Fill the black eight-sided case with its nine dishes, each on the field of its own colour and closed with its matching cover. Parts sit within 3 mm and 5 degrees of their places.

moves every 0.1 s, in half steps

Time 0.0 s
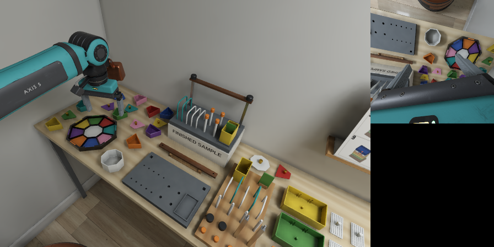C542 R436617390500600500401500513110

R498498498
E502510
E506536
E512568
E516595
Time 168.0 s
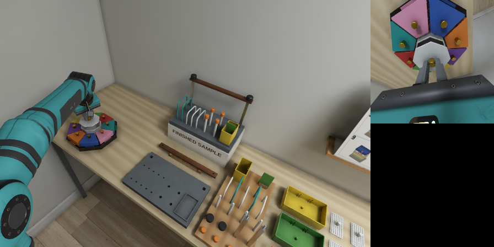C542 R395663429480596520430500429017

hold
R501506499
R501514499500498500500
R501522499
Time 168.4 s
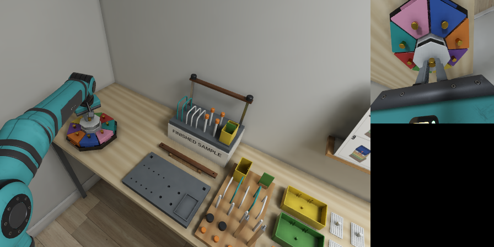C542 R395664429480596519430500429017

R500524497
R500522497
R500518497
R501512499
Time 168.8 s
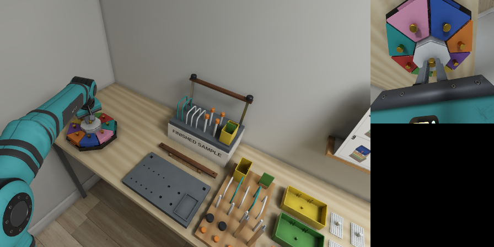C542 R395668429480596519430500428017

R501508499
R501504499
hold
hold
R501500499500500500513
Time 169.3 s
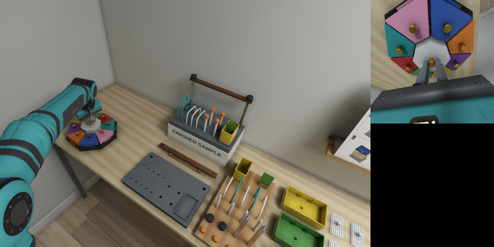C542 R395669429480596519430500428017

hold
hold
hold
R501494496
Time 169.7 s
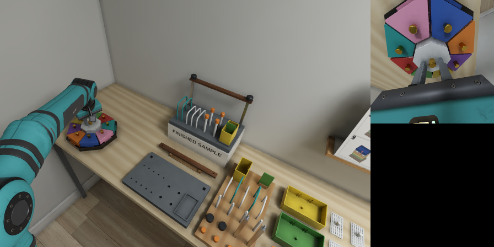C542 R395670429480596519430500428030

R501486496
R503470494
R503440492497500497500
R504412487496500496500
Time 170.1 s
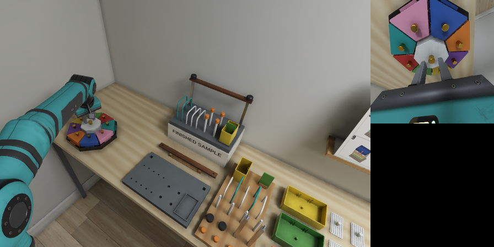C542 R396664429481596519430500428030

R504392482493500493500
R506384477492500491500
R507382476492500491500
R506382477492500491500
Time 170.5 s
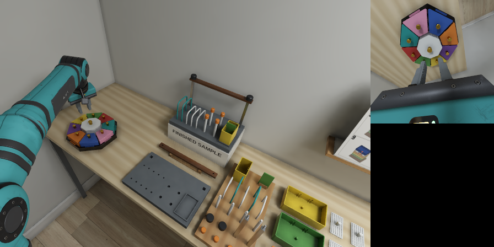C542 R396645425485598514430500428030

R506392477492500491500
R506408480493500493500
R506438486494500494500
R504466490
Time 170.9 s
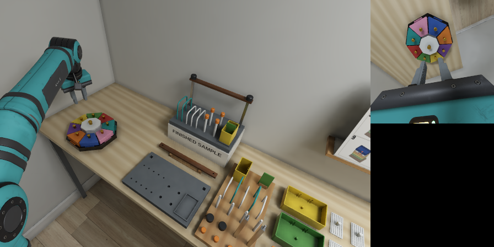C542 R397631423489599510430500428030

hold
R501494496
hold
hold
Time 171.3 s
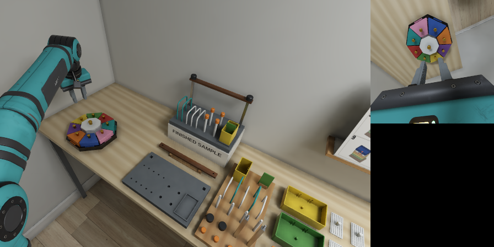C542 R397630422490599510430500428030

hold
hold
hold
hold
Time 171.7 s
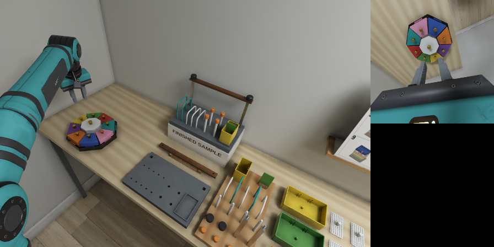C542 R397630422490599510430500428030

hold
hold
hold
hold
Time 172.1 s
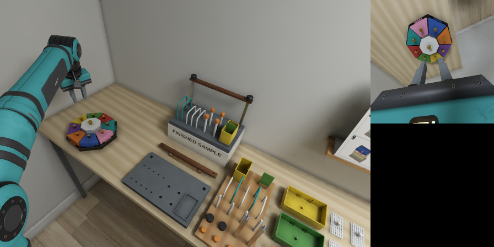C542 R397630422490599510430500428030

done
